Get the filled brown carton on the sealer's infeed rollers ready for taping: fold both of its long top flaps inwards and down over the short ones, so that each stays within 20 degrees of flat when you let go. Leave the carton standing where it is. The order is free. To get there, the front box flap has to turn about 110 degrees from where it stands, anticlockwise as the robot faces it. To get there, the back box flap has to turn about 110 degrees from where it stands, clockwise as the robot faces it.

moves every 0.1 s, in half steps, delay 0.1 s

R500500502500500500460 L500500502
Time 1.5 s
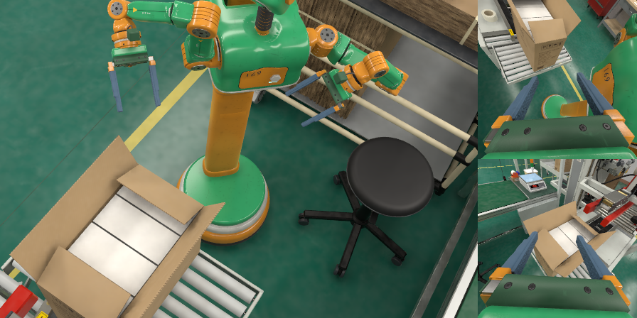C560 R472807450522551417404497472080e508768491 L572826470426565483452466581080e642825500

R495504490500502500460 L494504494498500500500
R488512469500506500460 L484510479496500500500
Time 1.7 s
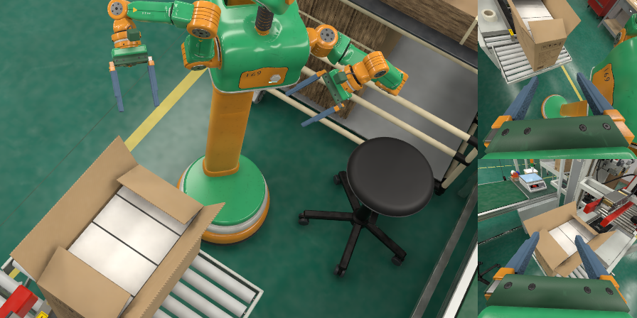C560 R472807450522551417404497472063e508768491 L572826469426565483452466581080e642825500

R480522444498510500460 L473516462494500502500
R472530424498512500466 L464520447490498501500
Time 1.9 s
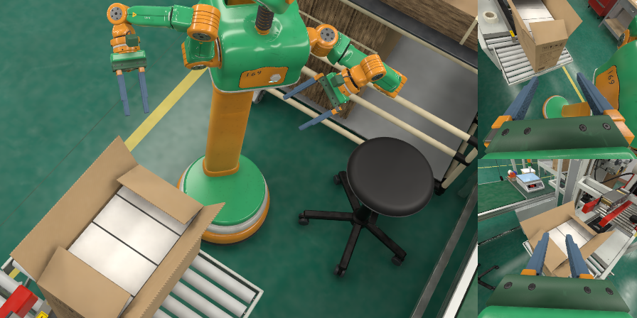C560 R470808445520551416403497475024e508769489 L569827466426564482452468581080e641826498

R469534413498514500500 L459524439488496501500
R467536411498516500500 L455526436486496503500
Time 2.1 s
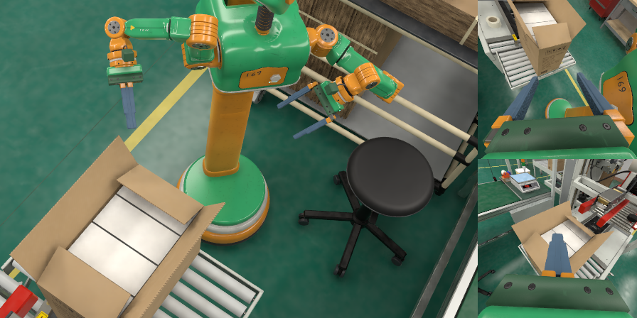C560 R467812436516550415402497479000e507771484 L565830460426564479451470582080e638827495

R469536415496518500500 L457524440486498503500
R469536415496520500500 L458524443486498503500
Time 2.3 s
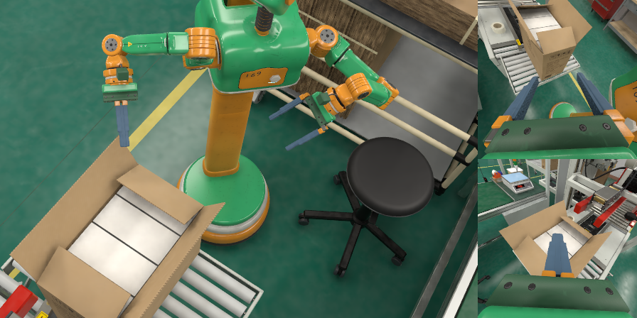C560 R463816426512550414401497484000e506774479 L560833452425562476451474583080e635829491

R468536417496520500500 L458526443484496503500
R468538417498520500500 L459526441484496503500
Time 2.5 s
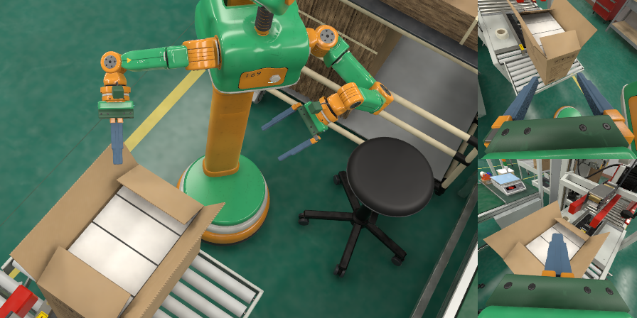C560 R460821416506549413400498491000e506778473 L556836446425560473451477584080e631831488

R468540417498520500500 L459526441484496503500
R468540417496522502500e497540464 L459528441482496503500
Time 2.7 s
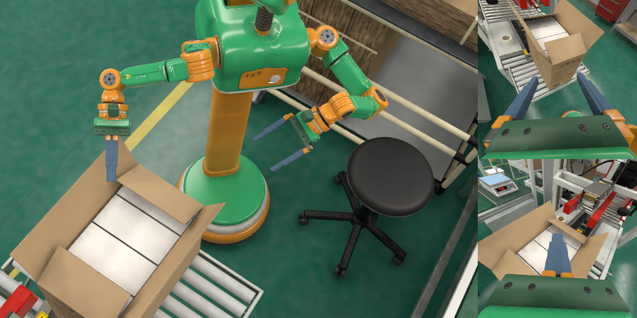C560 R456825407501549413400498498000e505782469 L551839439425558469451482585080e628833485

R468542419496524502500 L456528442480496502500
R468542421496524500500 L458528445480496502500
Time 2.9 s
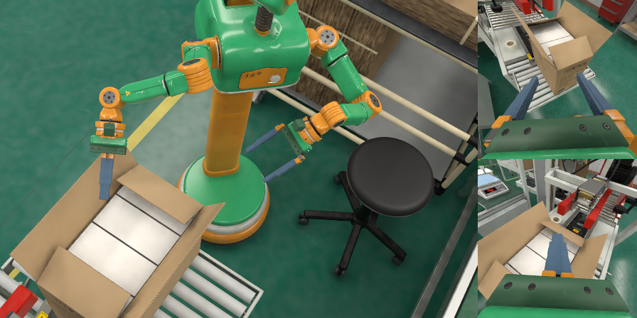C560 R453830397494549413400498506000e505787465 L546842432425556465450487586080e624835483

R470546423496524500500 L458530447478496504500
R470550423496526500500 L456532448476494504500
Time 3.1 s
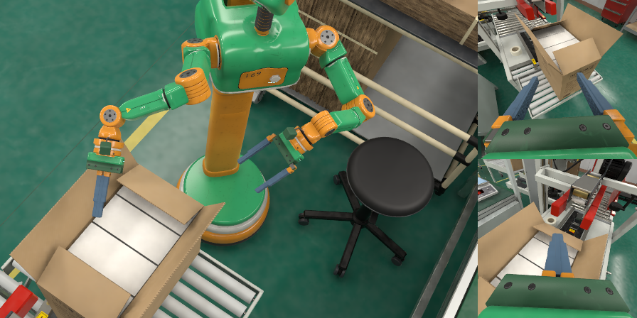C560 R449835388487548413401498514000e503792461 L541845426425552460449493586080e620837481

R470554425496530500500 L459532455474494504500
R467558431496532500500 L463530465472494504500
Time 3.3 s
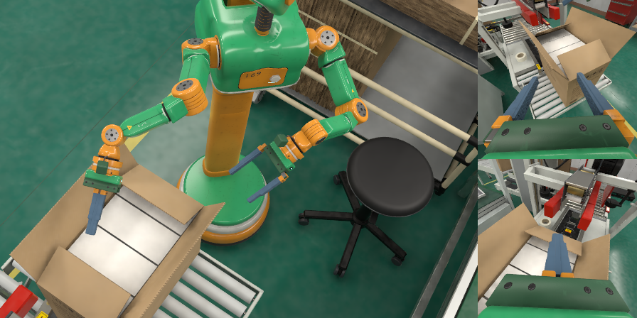C560 R445841380479548415403499524000e502798457 L536849420425548454448500585080e615840480

R474550448496528500500 L472524478476496504500
R483536467496522500500 L483516491482496503500
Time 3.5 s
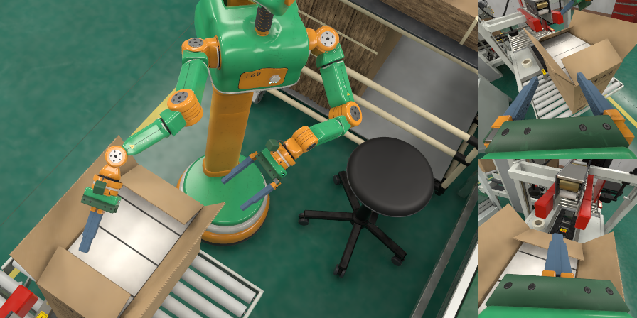C560 R442848372469547417406500535000e500806455 L532853416425542449447508584080e612844480

R491520483496514502500 L494508500488498501500
hold
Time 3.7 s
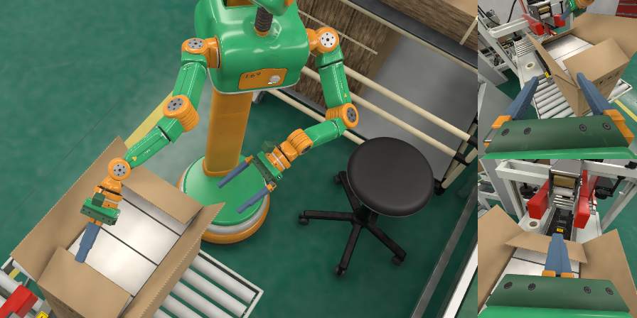C560 R440852369464547419409500541000e497812454 L530854415426539446446512583080e610846481

R502498504
hold
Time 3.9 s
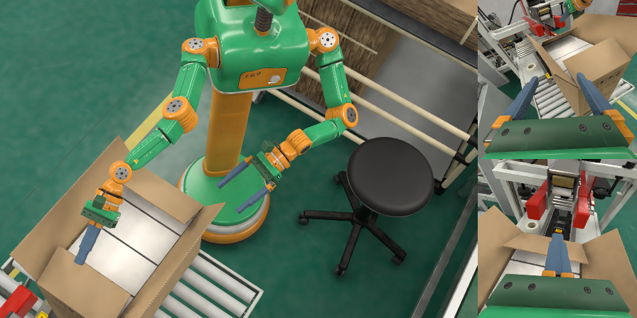C560 R440852368462546419409500542000e497813454 L530854415425538445446513583080e610847482

hold
hold
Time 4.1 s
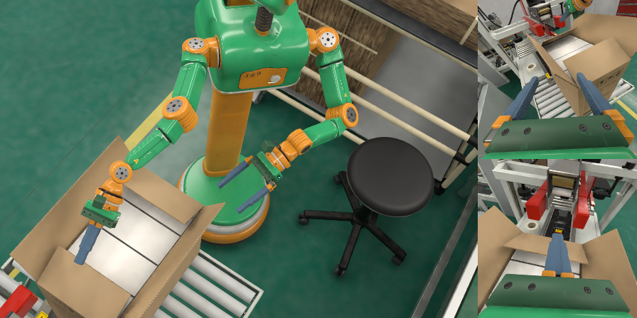C560 R439852368462546419409500542000e497813454 L530854415425538445446513583080e610847482

hold
R505498508 L502498506
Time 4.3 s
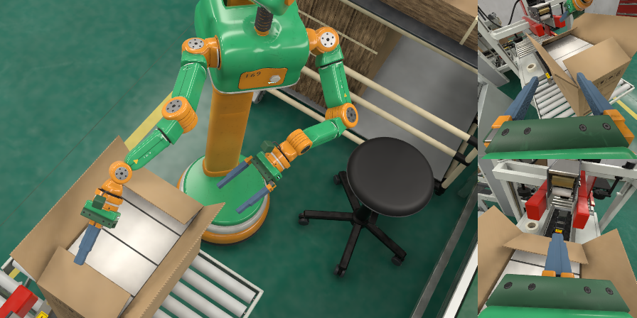C560 R439852368462546419409500542000e497813454 L530854415425538445446513583080e610847481

R505496510
hold
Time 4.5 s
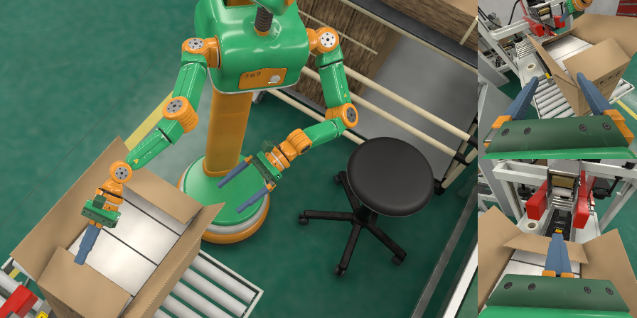C560 R440852369462546419409500542000e497813454 L530854416425538445446513583080e610847482

hold
hold
R498512504 L491508491496502500500
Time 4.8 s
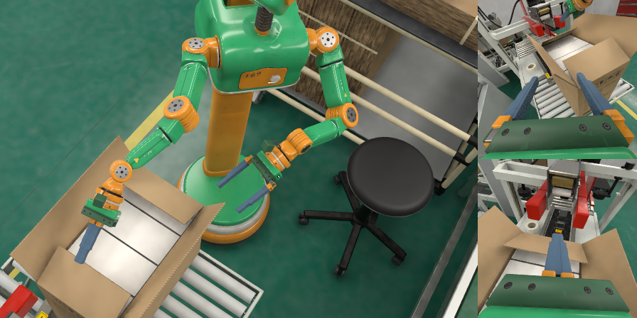C560 R440852369462545419409500542000e497813454 L530854416425538445446513583080e610847482

R496524502 L478516478492504495500
R494538502500502500500 L460526469489504493500
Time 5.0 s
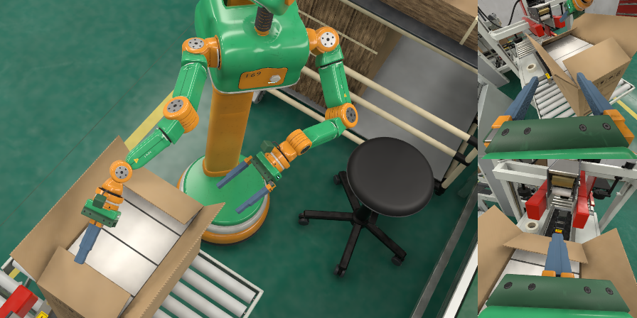C560 R439853369462546419409500542000e497814454 L529855415425537445446514583080e609847481

R496548504 L450534468485506491500
R499552508 L451534480479508486500
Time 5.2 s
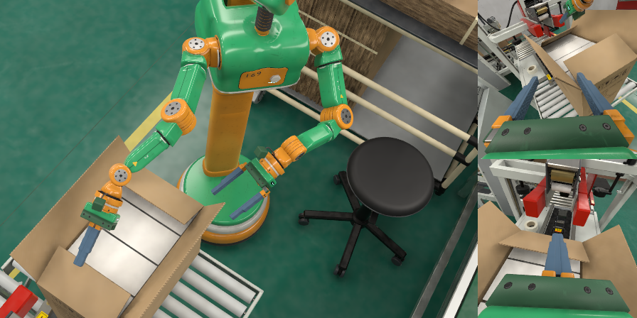C560 R438857368462546420410500543000e495817454 L525858411425537445448519584080e605846479

R503550512 L456532495475510482500
R509550515498500500500 L455530506475512482500
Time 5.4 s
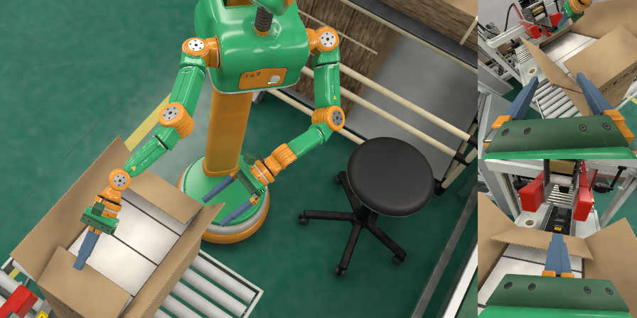C560 R438863368461546420410500544000e495821454 L519862408425537445452527584080e599845478

R509548515 L455528514477512484500
R507540513 L463524515481508486500
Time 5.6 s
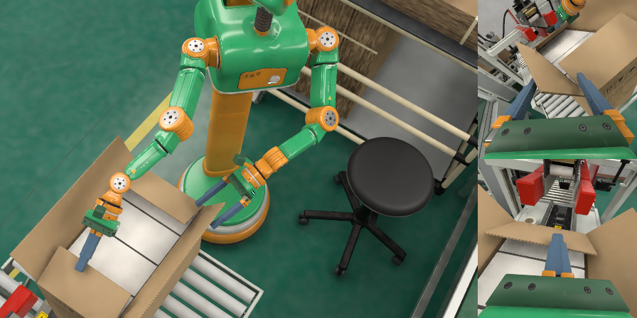C560 R438868369461545420410500544000e495825454 L514865407425537445458538583080e595845478

R505526510 L473518512487506491500
R505512508 L487508509492504495500
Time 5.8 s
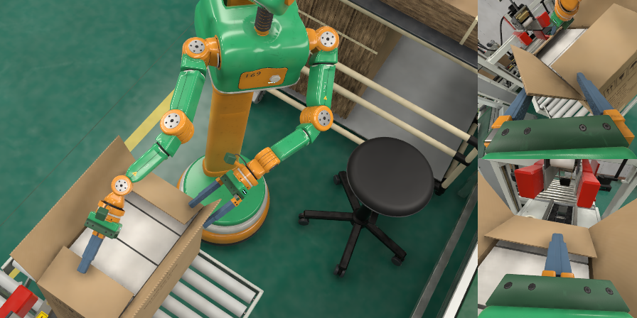C560 R438873370461545420410500544000e495829454 L510868409425537445463546581080e591846478

hold
R504500506
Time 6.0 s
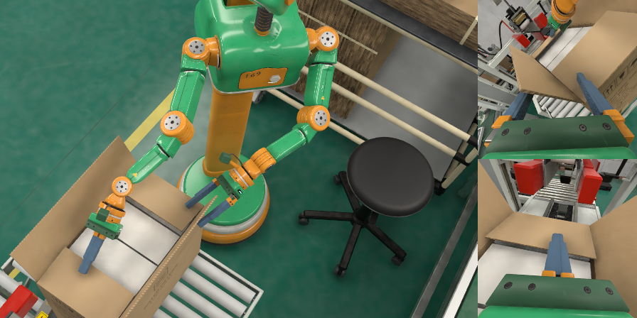C560 R439874370461545420410500544000e495830454 L508869409425537445465549580079e589846478

hold
hold
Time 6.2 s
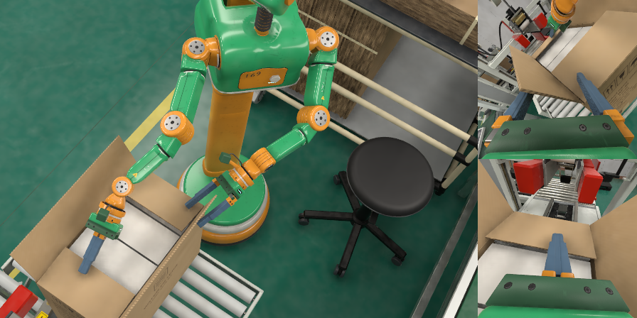C560 R439875370461545420410500544000e495830454 L508869409425537445465549580079e589846478

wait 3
R504496506
hold
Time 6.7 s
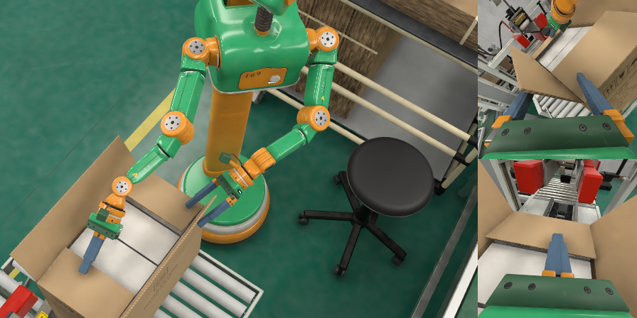C560 R439875370461545420410500544000e495830454 L508869409425537445465549580080e590846478

R504498504
hold
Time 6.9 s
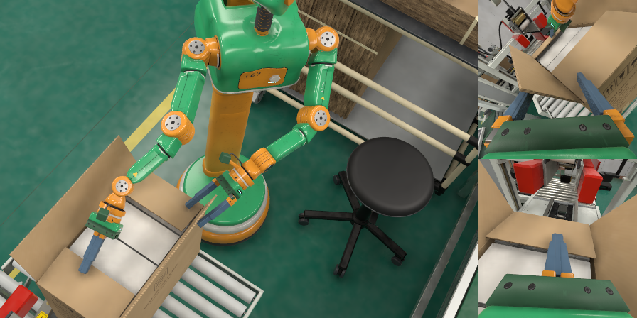C560 R439874371461545420410500544000e496829454 L508869409425537445465549580080e590846478

L502500506
R502500506 L502502506
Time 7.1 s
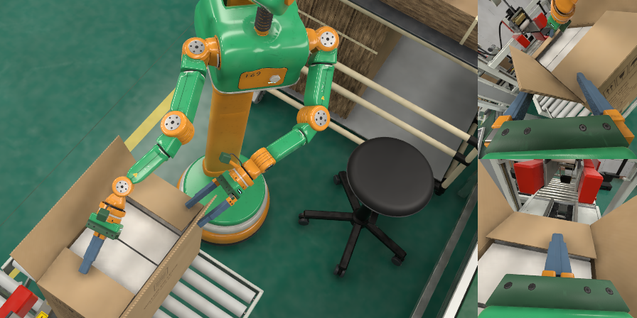C560 R439874370461545420410500544000e496830454 L508869409425537445465549580080e590846478

R504506506 L502506506
R504510506 L502510506
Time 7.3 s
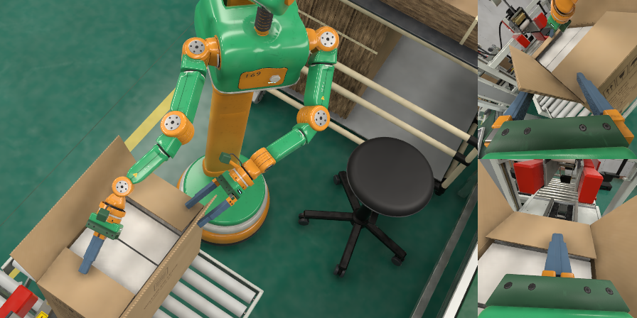C560 R439875370461545420410500544000e495830454 L508870409425536445465549580079e589846478

R504510506 L502510506
R502510506 L502510506
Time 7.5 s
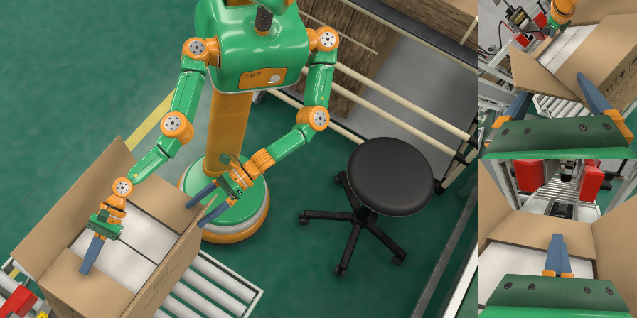C560 R439876370461545420410500544000e495831455 L508871409425536445465549580079e589846479

R502510506 L502510506
R504510504 L504512506
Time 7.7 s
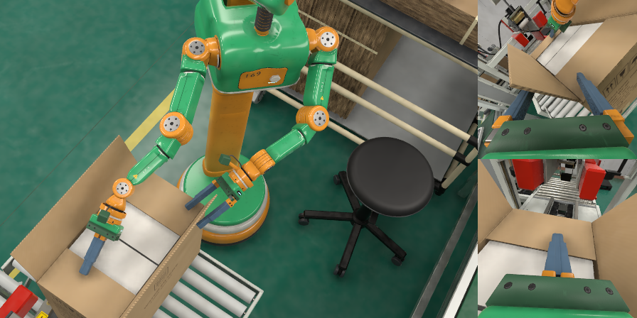C560 R439877370461545420410500544000e495832455 L508872409425536445465549580079e589847479

R502498504 L502498504
hold
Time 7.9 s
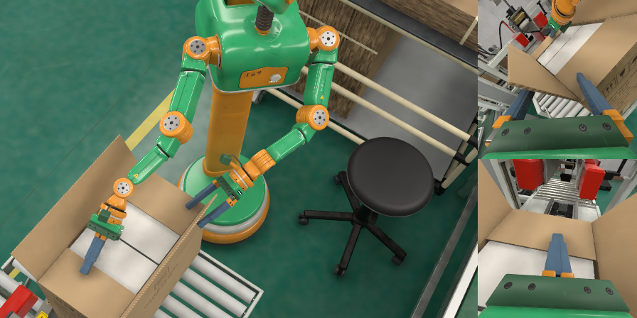C560 R439877371461544419410500544000e494832455 L509872410425536445465549580079e589847479

hold
hold
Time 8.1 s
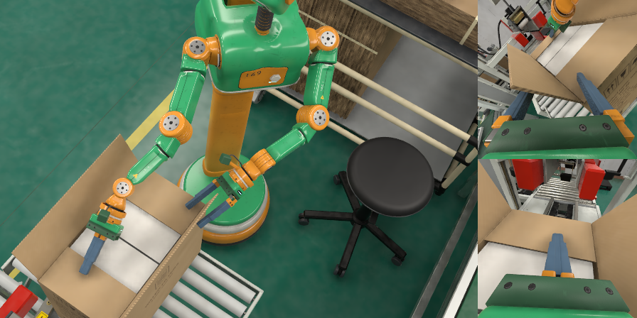C560 R439877371461545420410500544000e494832455 L508872409425537445465549580080e589846479

hold
hold
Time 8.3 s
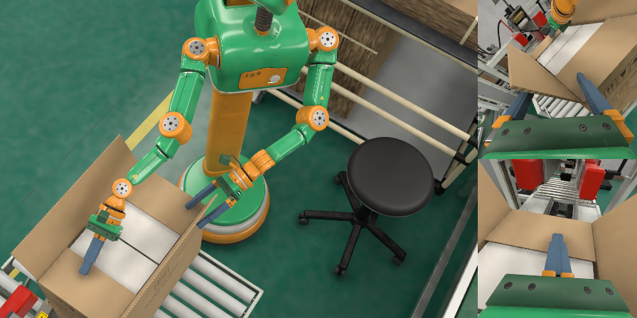C560 R439877370461545420410500544000e494832455 L508872409425537445465549580079e589846479

R504500506 L487498517500500498500
R504502506 L470498528
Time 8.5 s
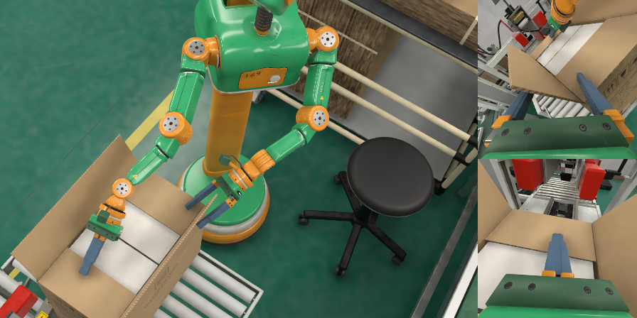C560 R439877370461545420410500544000e494832455 L508872409425537445465549580079e589846479

L451498538500502498500
R500498506502502498500 L444498544500506498500
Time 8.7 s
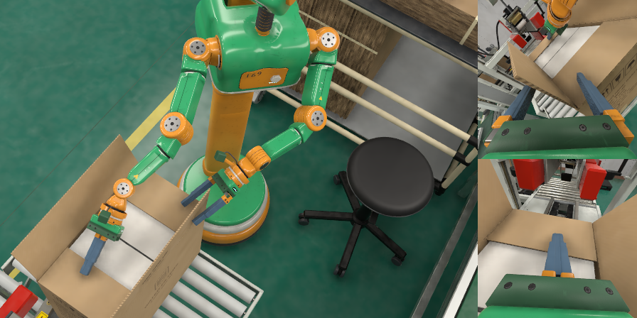C560 R439877370461545420410500544000e494832455 L504872412425537445466549580079e587847479

R497482514504502494500 L462496551502514500500
R496460526507502492500 L490494555504522504500
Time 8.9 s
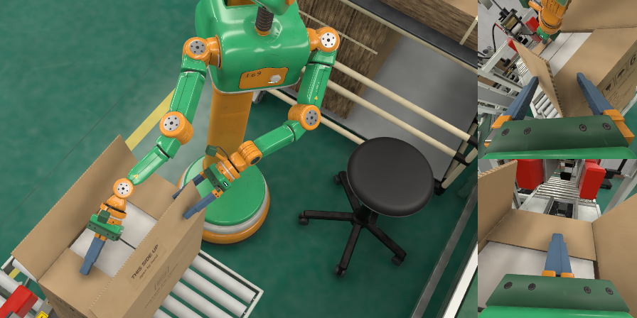C560 R439877371461546420410500544000e494832455 L498872417424538448469549581080e583848480

R497436542511502491500 L508496557508524507500
R496422554513502487500 L514500553511522507500
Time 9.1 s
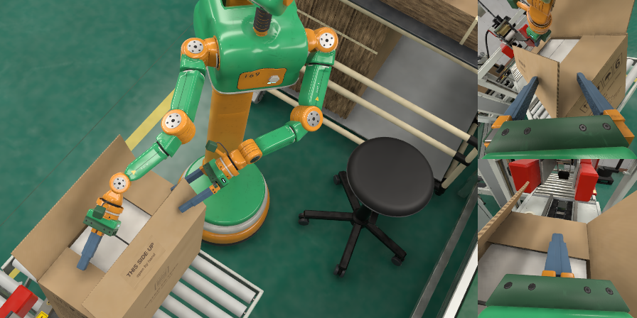C560 R438872373462550422411502545000e497826454 L497871422419538455475547585080e586849480

R487424565515504483500 L508508547518520505500
R476432570518506481500 L501514540520518506500
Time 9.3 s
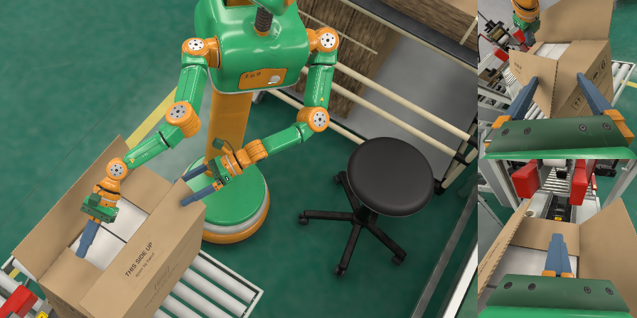C560 R437863379465556425411505545000e499817453 L499872427415538463480542589080e590849480

R468438572520506481500e472434520 L496518528522514506500
R466442576520504481500 L495518518522510506500
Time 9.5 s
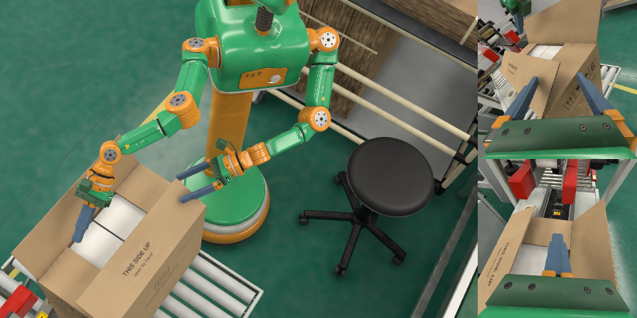C560 R435856386468563429412508547000e498809455 L498874430412538471485534593080e591849480

R463450581518504481500 L497516512524506506500
R461458585518506481500 L502510506522504506500
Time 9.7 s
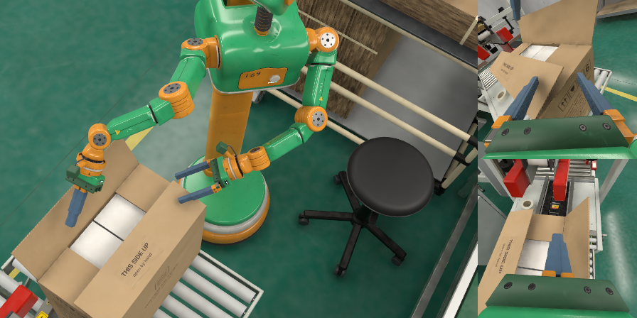C560 R431850394472570434413511549000e494802457 L497876432410538477487526596080e589849480

R455476587520506481500 L506490502516502501500
R449496584519504483500 L512468497508498497500
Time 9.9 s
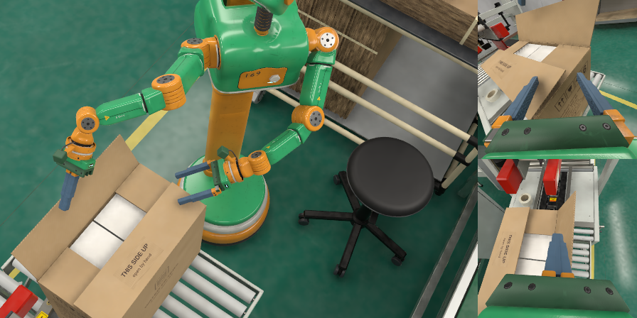C560 R426846403476576439415514551000e490798460 L497876432409538482488518598080e587849481

R450524578515504485500 L525444488505494492500
R461548565513504487500 L538428479507490489500
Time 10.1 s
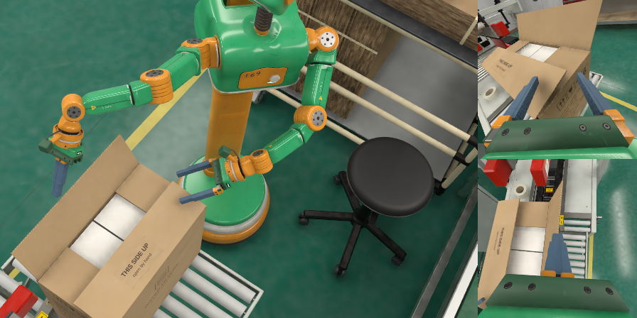C560 R420847411480581445417516553000e482798463 L499872431410540482487516598080e588847479

R496560530509502493500 L551426470507486487500
R532560497504502496500 L561434463507484487500
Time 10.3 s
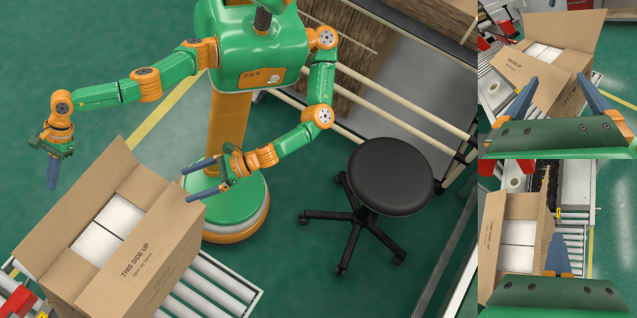C560 R417853417484584449418518555000e476800466 L503863428413545479484514598080e592841476

R563528471 L563450461507482487500
R580496458502500500500 L557466466507484489500
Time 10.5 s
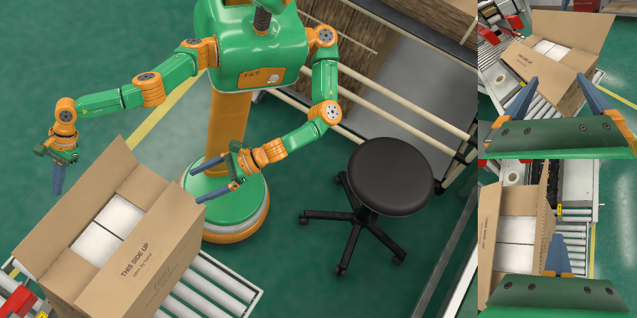C560 R421859415484585450419518556000e478802463 L510857423417551475478512597080e596835474

R584484452 L533482483504490494500
R582490452
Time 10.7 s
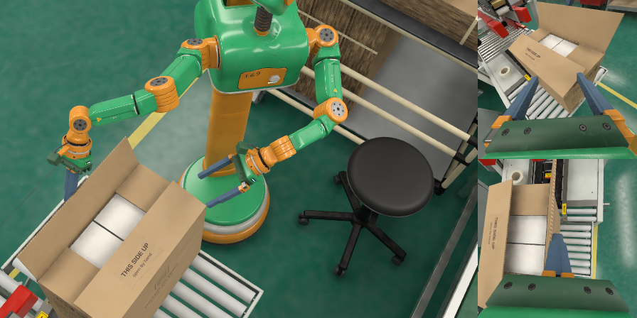C560 R430858410483585450419517556000e486801460 L516854420421554472474510596080e598831473

R578514454
R572540458
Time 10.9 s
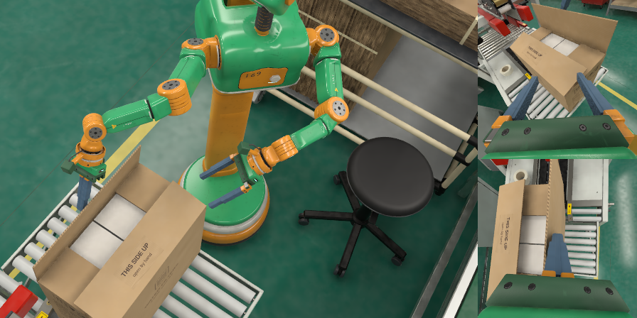C560 R439857404483585450419517556000e493800458 L516854420421555472473510596080e598830473

R561562465 L502500502
R550572474
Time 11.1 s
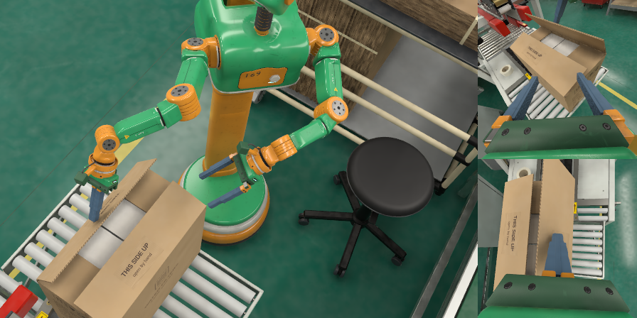C560 R446863400483585450419517556000e499803456 L515854420421555472473510596080e598830473

R531560486
R514542497
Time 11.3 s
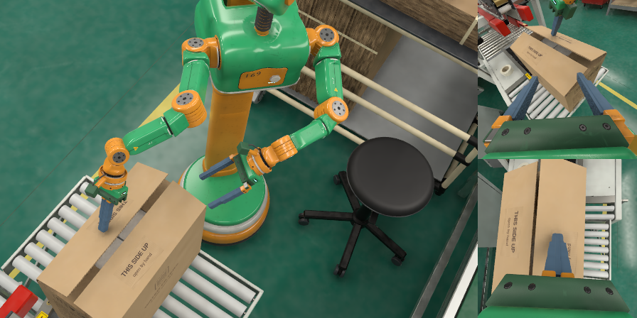C560 R450871397483585450419517556000e502807455 L516854419421555472473510596080e598830473

R506522502
hold
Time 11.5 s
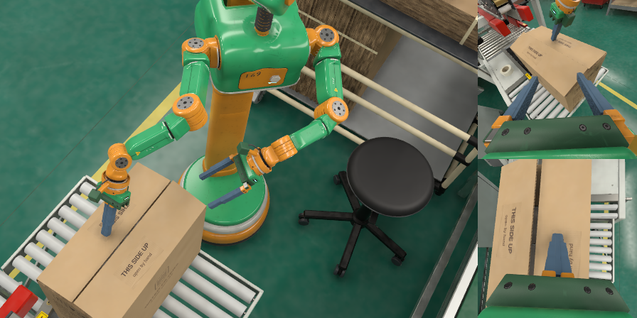C560 R451875396484585450419517556000e503809454 L516854419421555472473510596080e598830473

hold
hold
